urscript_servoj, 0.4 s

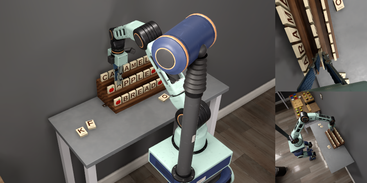R joints -11 40 -20 84 16 58 76, 598 -19 132, 2 1 -100, -100 -2 -2, 11. Torso joints 383. Base. Camera -667 789 1245, 63 -47 -62, -59 -80 0
servoj([-0.1925, 0.6941, -0.3529, 1.4645, 0.2816, 1.0170, 1.3208])
rq_move(235)
set_torso([0.383])
set_base([0.000, 0.000, 0.0000])

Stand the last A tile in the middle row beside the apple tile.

servoj([-0.1906, 0.7044, -0.3495, 1.4721, 0.2861, 0.9981, 1.3174])
rq_move(255)
set_base([0.000, 0.000, -0.0001])
